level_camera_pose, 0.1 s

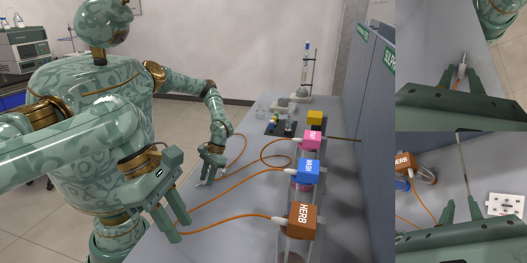R -49 347 361, 41 89 -17, -40 1 -92, 32. L 3 623 898, -32 93 -21, -54 0 84, 35. Base. Camera 643, -2 42 91, 100 5 0
R488587340541589483460501408032 L501656474468593479446500584035 B500500500

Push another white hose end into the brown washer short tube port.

L501657474468593479446500584035
